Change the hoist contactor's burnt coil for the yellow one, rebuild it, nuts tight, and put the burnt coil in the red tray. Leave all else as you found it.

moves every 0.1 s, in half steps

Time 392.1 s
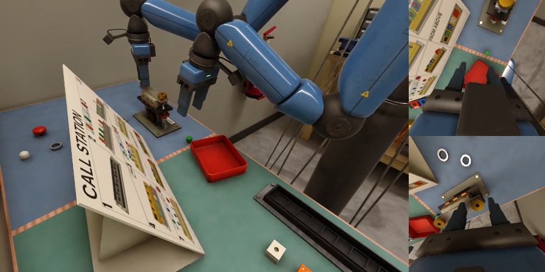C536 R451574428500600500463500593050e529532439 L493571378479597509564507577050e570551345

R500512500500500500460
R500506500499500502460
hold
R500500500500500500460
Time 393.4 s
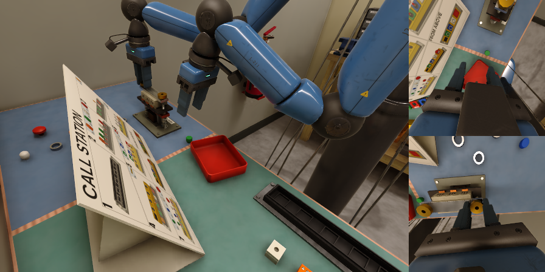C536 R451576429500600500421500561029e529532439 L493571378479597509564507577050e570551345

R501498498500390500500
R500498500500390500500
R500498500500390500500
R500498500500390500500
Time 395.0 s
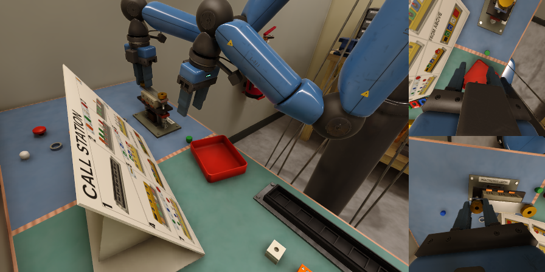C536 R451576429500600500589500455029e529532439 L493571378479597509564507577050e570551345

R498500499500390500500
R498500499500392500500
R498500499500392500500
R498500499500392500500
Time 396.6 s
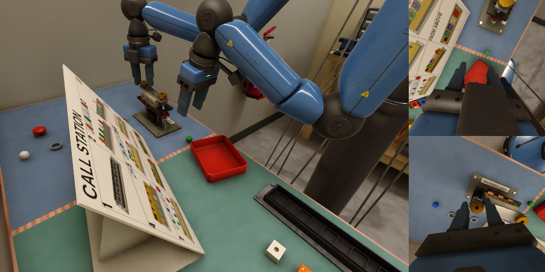C536 R451576429500600500591500459038e529532439 L493571378479597509564507577050e570551345

R500500500500608500500
R500498500500610500500
R500498500499610502500
R500500500499608502500
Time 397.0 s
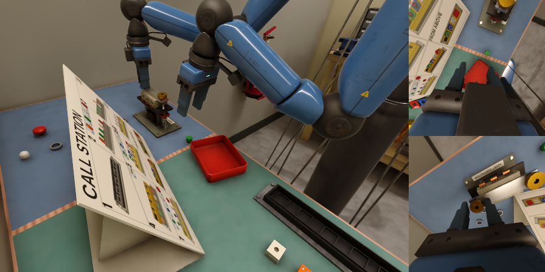C536 R451576428500600500531500405038e529532439 L493571378479597509564507577050e570551345

R502500501498608499500
R500500500498610499500
R500500500500610500500
R500500500500608500500
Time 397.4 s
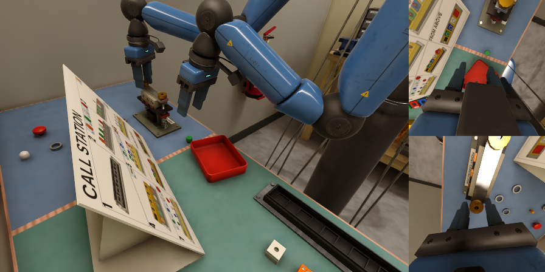C536 R451576429500600500451500413038e529532439 L493571378479597509564507577050e570551345

R500498500500610500500
R500498500500610500500
R503500499500608500500
R503500499500608500500
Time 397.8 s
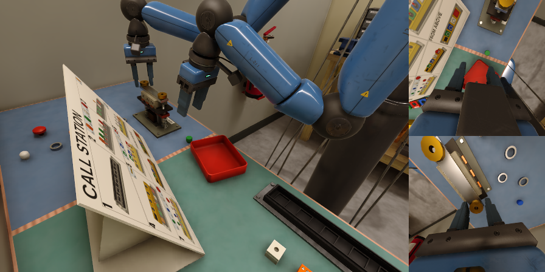C536 R451576429500600500403500477038e529532439 L493571378479597509564507577050e570551345

R500500500500610500500
R500498500500610500500
R500498500500608500500
R500500500500606500500
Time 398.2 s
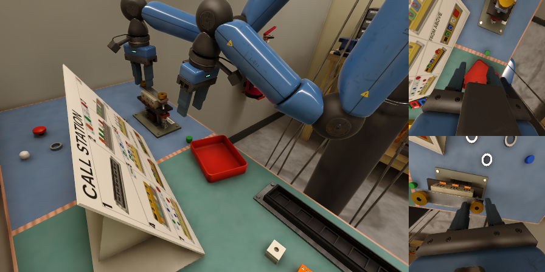C536 R451576428500600500418500557038e529532439 L493571378479597509564507577050e570551345

R500500500500602500462
R500500500500574500500
R500498500500542500500
R500498500500520500500
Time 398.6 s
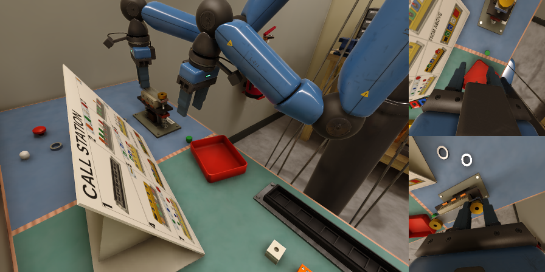C536 R451576429500600500461500592029e529532439 L493571378479597509564507577050e570551345

hold
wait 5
R502496501
hold
hold
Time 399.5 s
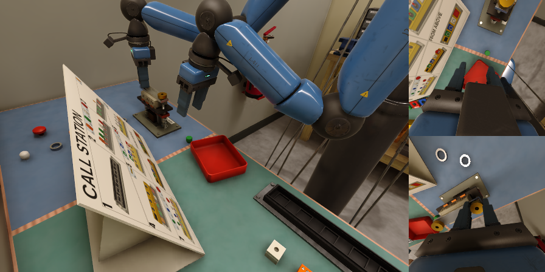C536 R451576429500600500463500593029e529532439 L493571378479597509564507577050e570551345

hold
R502496501500478500500
R502496501500452500500
R502496501500424500500
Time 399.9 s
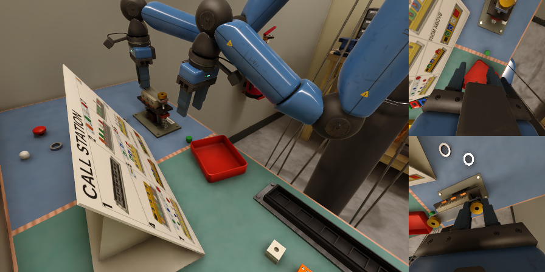C536 R451576428500600500447500585029e529532439 L493571378479597509564507577050e570551345

R502496501500402500500
R502496501500392500500
R502496501500390500500
R502496501500392500500
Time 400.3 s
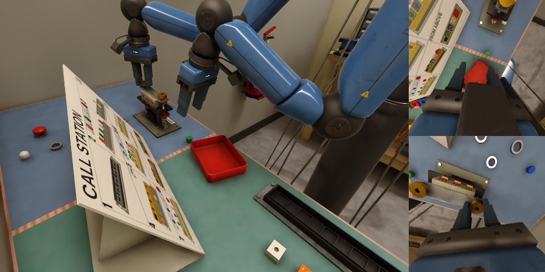C536 R451576428500600500403500523029e529532439 L493571378479597509564507577050e570551345

R502496501500392500500
R499496502500390500500
R499496502500390500500
R499496502500390500500
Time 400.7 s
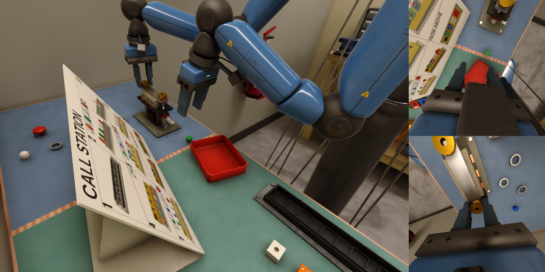C536 R451576428500600500417500444029e529532439 L493571378479597509564507577050e570551345

R499496502500390500500
R499496502500392500500
R499496502500392500500
R497496501500390500500
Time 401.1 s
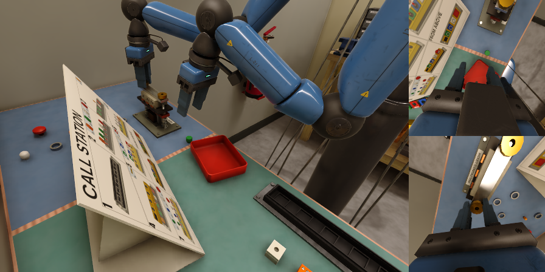C536 R451576429500600500485500401029e529532439 L493571378479597509564507577050e570551345

R498496499500390500500
R498496499500392500500
R498496499500390500500
R498496499500390500500
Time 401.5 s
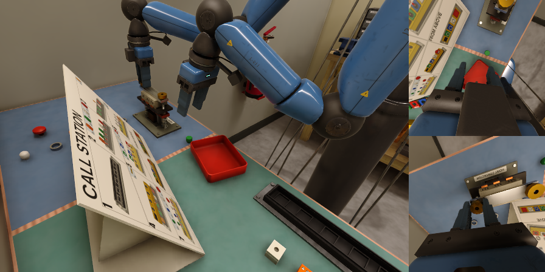C536 R451576429500600500563500423029e529532439 L493571378479597509564507577050e570551345

R498496499500390500500
R498496499500390500500
R499496497500392500500
R499496497500392500500
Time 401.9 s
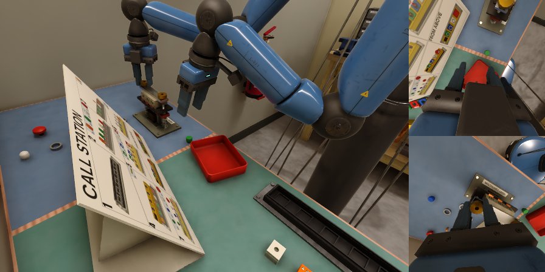C536 R451576429500600500600500494029e529532440 L493571378479597509564507577050e570551345

R499496497500390500500
R501496498500392500500
R501496498500398500510
R501496498500426500500
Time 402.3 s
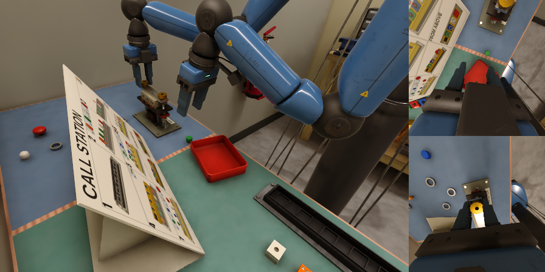C536 R451576429500600500573500568029e529532440 L493571378479597509564507577050e570551345

R501496498500460500500
R501496498500502500500
R503500499500540500500
R502500501500576500500
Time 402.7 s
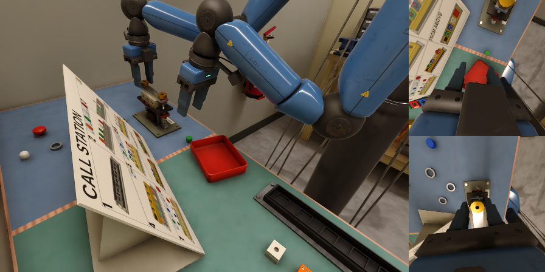C536 R451575428499600500571500570039e529532439 L493571378479597509564507577050e570551345

R500500500500598500500
R500500500500608500500
R500500500498610499500
R502500501498608499500
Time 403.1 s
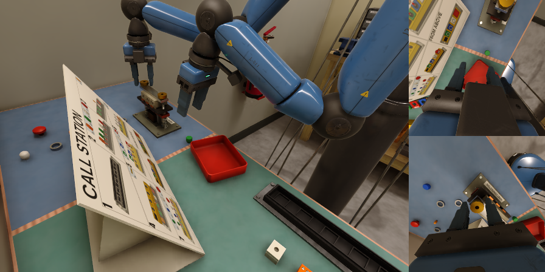C536 R451575429500600500600500499039e529532440 L493571378479597509564507577050e570551345

R502500501500608500500
R500500500500610500500
R501498498500610500500
R500498500500608500500
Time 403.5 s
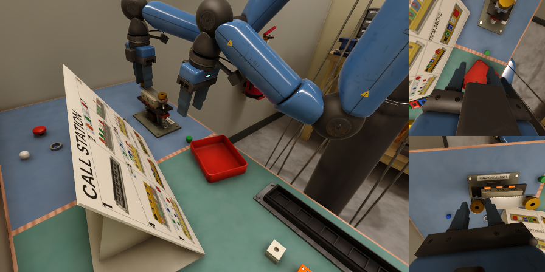C536 R451575429499600500567500426039e529532439 L493571378479597509564507577050e570551345

R500500500500608500500
R500500500500610500500
R500500500500610500500
R500498500498608499500
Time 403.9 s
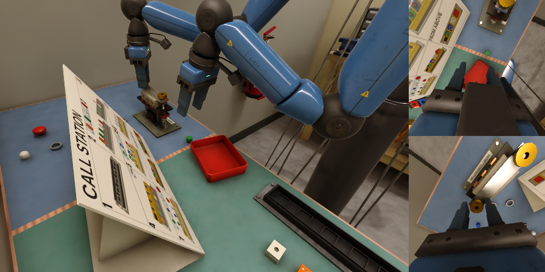C536 R451576429500600500490500400039e529532439 L493571378479597509564507577050e570551345

R500498500498608499500
R502500501500610500500
R502500501500610500500
R501500498500610500500
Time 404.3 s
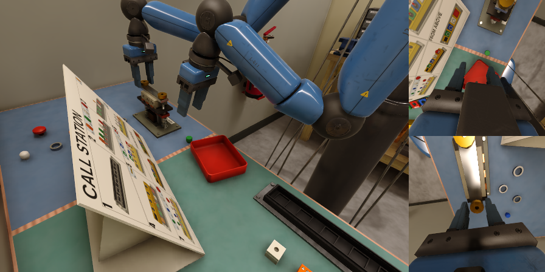C536 R451576429500600500420500440039e529532440 L493571378479597509564507577050e570551345

R500498500500608500500
R500498500500608500500
R500498500500610500500
R500500500500610500500
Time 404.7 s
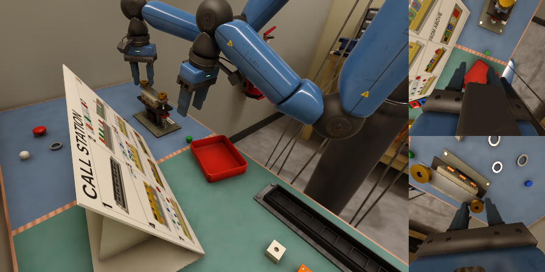C536 R451575429500600500402500519039e529532440 L493571378479597509564507577050e570551345

R500500500500608500500
R500500500500606500500
R500500500502602501461
R502500501502574501500
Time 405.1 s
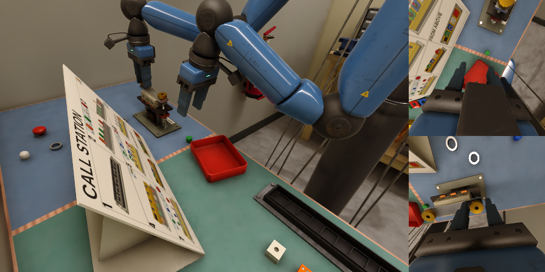C536 R451576429500600500445500584039e529532439 L493571378479597509564507577050e570551345

R503498499500542500500
R500498500500520500500
hold
R500500500
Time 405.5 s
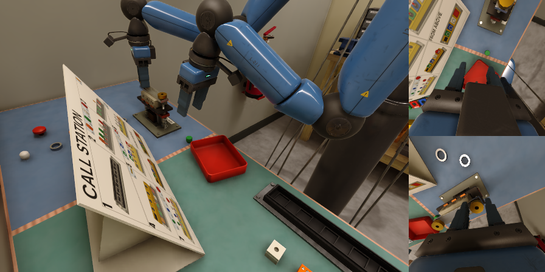C536 R451575429500600500463500593039e529532439 L493571378479597509564507577050e570551345

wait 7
R502500501
hold
hold
R502500501500478500500
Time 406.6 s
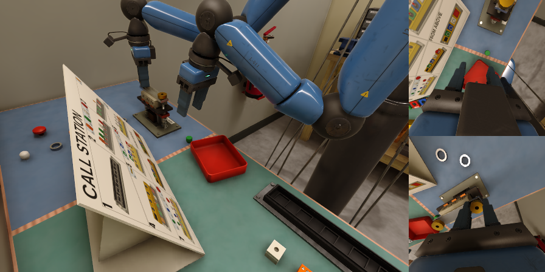C536 R451575429500600500463500593029e529532439 L493571378479597509564507577050e570551345

R502500501500450500500
R502500501500424500500
R502500501500402500500
R502500501500392500500
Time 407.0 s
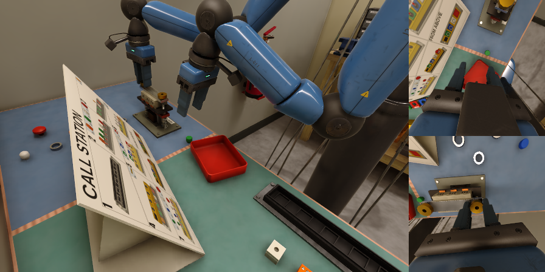C536 R451575429500600500420500560029e529532439 L493571378479597509564507577050e570551345

R502500501500392500500
R500500500500392500500
R500500500500390500500
R500500500500390500500
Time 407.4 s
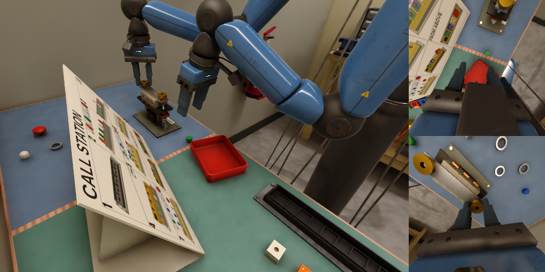C536 R451575429500600500402500482029e529532439 L493571378479597509564507577050e570551345

R499500502500390500500
R499500502500390500500
R499500502500392500500
R499500502500392500500
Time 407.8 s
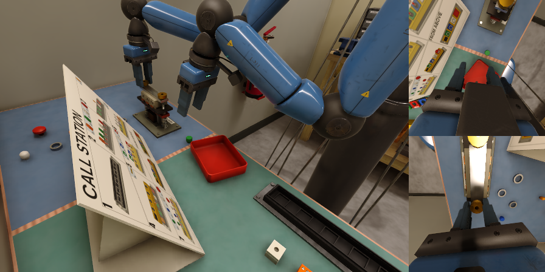C536 R451575429500600500447500415029e529532440 L493571378479597509564507577050e570551345

R500500500500390500500
R500500500500390500500
R500500500500392500500
R500500500500390500500
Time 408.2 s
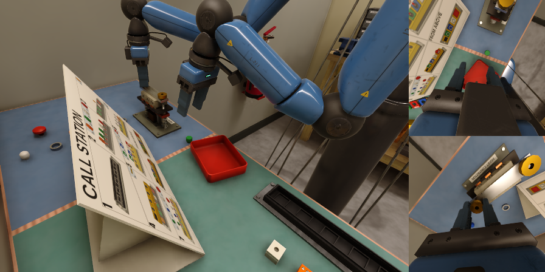C536 R451575429500600500526500404029e529532439 L493571378479597509564507577050e570551345

R500500500500390500500
R500500500500392500500
R500500500500390500500
R500500500500390500500
